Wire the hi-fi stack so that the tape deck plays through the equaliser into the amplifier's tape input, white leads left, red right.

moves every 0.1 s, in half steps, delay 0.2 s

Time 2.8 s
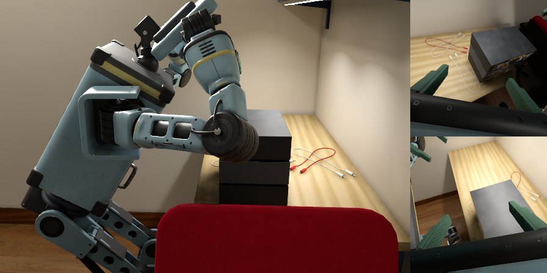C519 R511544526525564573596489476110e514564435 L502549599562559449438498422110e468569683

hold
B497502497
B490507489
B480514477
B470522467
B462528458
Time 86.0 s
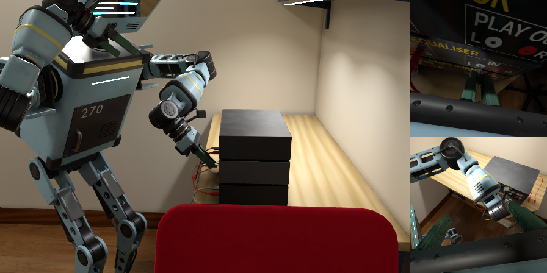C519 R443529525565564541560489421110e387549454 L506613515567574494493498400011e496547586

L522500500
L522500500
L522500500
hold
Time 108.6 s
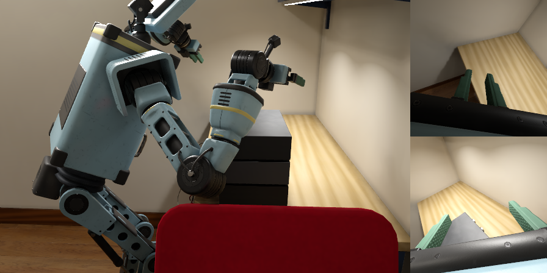C519 R559551527557534575580500439110e498597457 L493553683545567560580500440026e418523708

E357514
E359514
E374513
E400510
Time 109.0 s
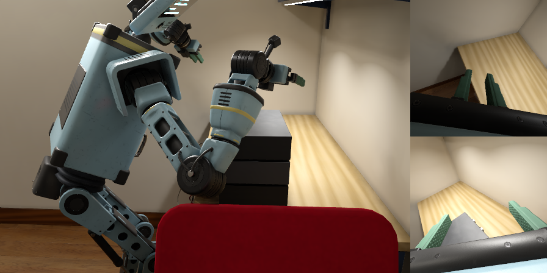C519 R559551527557534575580500439110e498597457 L493553683545567560580500440026e418523708

E435506
hold
hold
hold
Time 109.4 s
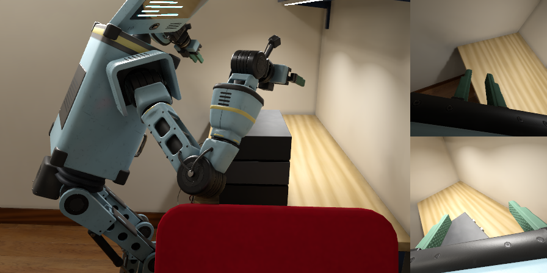C519 R559551527557534575580500439110e498597457 L493553683545567560580500440026e418523708

hold
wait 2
R500506490498498501496
R500514477495494504483
R499526457491488508500
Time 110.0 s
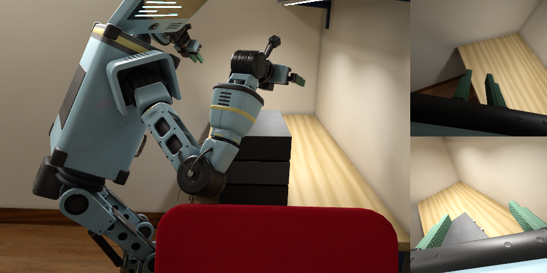C519 R559551527557534575580500439110e498597457 L493553683545567560580500440026e418523708

R497538436485482510484
R494548420480478511500
R495554411477474513481
R496556406476474512500
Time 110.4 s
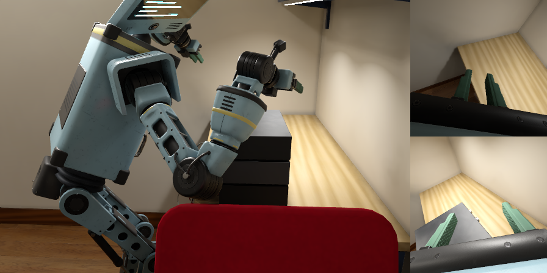C519 R559556518549542577585500447079e495597456 L493553683545567560580500440026e418523708

R496556406475474510482e476464463
R496558406475474510500e466444448
R497558410473474509491e467434450
R502564426475472507500e477440462
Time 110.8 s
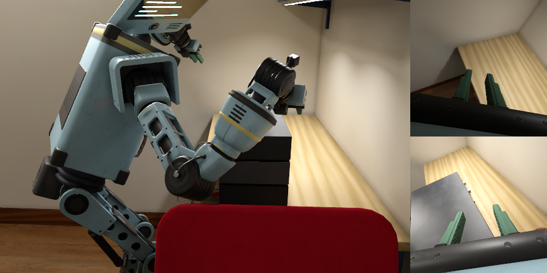C519 R558568498530558576593499464046e490593450 L493553683545567560580500440026e418523708

R508572442478470505500e491448473
R510576461481470502500e502464486
R508572475484468500500
R503562485489466499500
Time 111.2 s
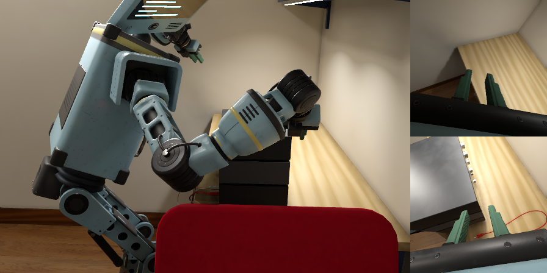C519 R558582482511571569599500485037e485581442 L492553683545567560580500440026e418523708

R497550490492464499500e513464494
R492536491496464498500e514454492
R488530489497464500500
R486526488500464500500
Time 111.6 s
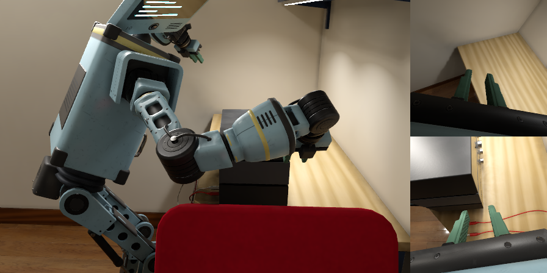C519 R558596478493577563599500510037e488574440 L493553683545567560580500440026e418523708

R487526490500462500500
R487528490500462500500
R488526489499462498500e525428506
R487526487499464498500e533402512
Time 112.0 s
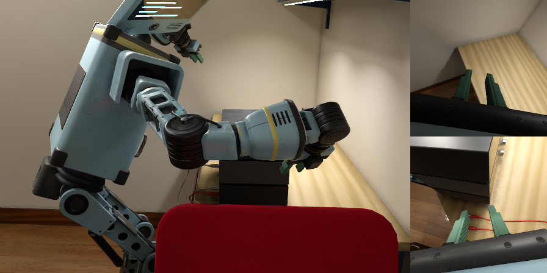C519 R556601476479577560594500534037e492566440 L493553683545567560580500440026e418523708

R487526484499464498500e538402521
R487528487500462500500e542430530
R488528489500462500500
R490528488499464498500
